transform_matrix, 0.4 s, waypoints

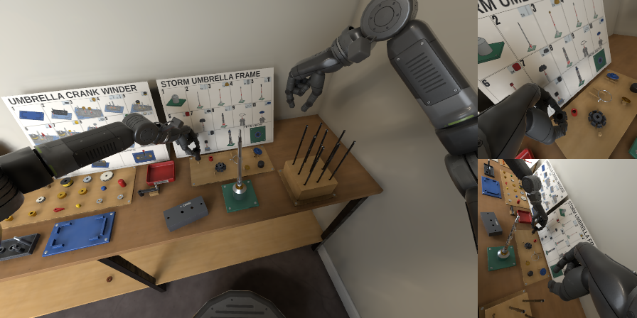R 549 -142 317, 0 0 -100, 50 86 0, 7, tips 15 31 125, 15 63 126, 6 43 74, -10 40 66, -22 39 60. L 608 172 87, -5 -41 -91, -99 13 -1, 13, tips 15 -28 124, 16 -67 125, 6 -45 63, -10 -42 56, -22 -42 51. Base. Head 1 44. Camera 112 2 593, 67 1 -74, 2 -100 0
right matrix: -0.864 0.504 0.002 0.549 0.504 0.864 0.002 -0.142 -0.001 0.003 -1.000 0.317; gripper: 0.007; thumb: 0.015 0.031 0.125; index: 0.015 0.063 0.126; middle: 0.006 0.043 0.074; ring: -0.010 0.040 0.066; little: -0.022 0.039 0.060
left matrix: -0.119 -0.992 -0.048 0.608 -0.905 0.129 -0.405 0.172 0.408 -0.005 -0.913 0.087; gripper: 0.013; thumb: 0.015 -0.028 0.124; index: 0.016 -0.067 0.125; middle: 0.006 -0.045 0.063; ring: -0.010 -0.042 0.056; little: -0.022 -0.042 0.051
base: 0.000 0.000 0.000
head: 0.019 0.766

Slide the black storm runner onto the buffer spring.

right index: 0.015 0.062 0.126; middle: 0.006 0.043 0.075; ring: -0.010 0.040 0.065; little: -0.021 0.039 0.060
left matrix: -0.120 -0.992 -0.050 0.561 -0.905 0.130 -0.405 0.117 0.408 -0.003 -0.913 0.228; gripper: 0.000; thumb: 0.015 -0.038 0.121; index: 0.017 -0.057 0.122; ring: -0.010 -0.042 0.057; little: -0.021 -0.042 0.051
head: 0.017 0.765
